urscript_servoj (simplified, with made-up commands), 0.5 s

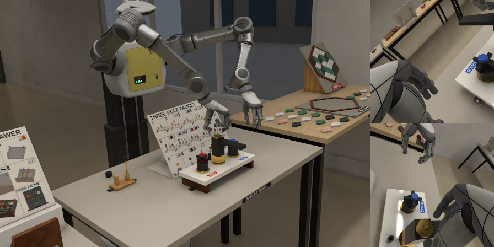R joints 113 36 -127 97 133 -15 -11, 661 -46 209, -10 -7 -99, 50 86 -12, 25, tips 15 23 122, 16 81 124, 7 47 80, -11 43 71. L joints 95 64 -126 117 25 -34 101, 640 216 172, 0 -1 -100, -97 26 0, 46, tips 14 -20 134, 26 -82 136, 7 -82 135, -11 -44 71. Torso joints 807. Base. Camera 1692 -1121 717, -72 63 -30, 67 74 -6
right: servoj([1.9793, 0.6303, -2.2252, 1.6961, 2.3281, -0.2541, -0.1899])
right: rq_move(193)
right: set_thumb([0.015, 0.023, 0.122])
right: set_index([0.016, 0.081, 0.124])
right: set_middle([0.007, 0.047, 0.080])
right: set_ring([-0.011, 0.043, 0.071])
left: servoj([1.6599, 1.1152, -2.2011, 2.0380, 0.4432, -0.5887, 1.7652])
left: rq_move(142)
left: set_thumb([0.014, -0.020, 0.134])
left: set_index([0.026, -0.082, 0.136])
left: set_middle([0.007, -0.082, 0.135])
left: set_ring([-0.011, -0.044, 0.071])
set_torso([0.807])
set_base([0.000, 0.000, 0.0000])

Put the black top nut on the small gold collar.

right: servoj([1.9128, 0.9356, -2.1289, 1.7812, 2.3114, -0.4108, -0.4422])
right: rq_move(194)
right: set_thumb([0.015, 0.022, 0.122])
right: set_index([0.016, 0.080, 0.124])
left: servoj([1.6617, 1.1165, -2.2019, 2.0398, 0.4442, -0.5890, 1.7646])
left: rq_move(141)
left: set_thumb([0.014, -0.019, 0.134])
left: set_middle([0.006, -0.082, 0.135])
set_base([0.000, 0.000, -0.0001])
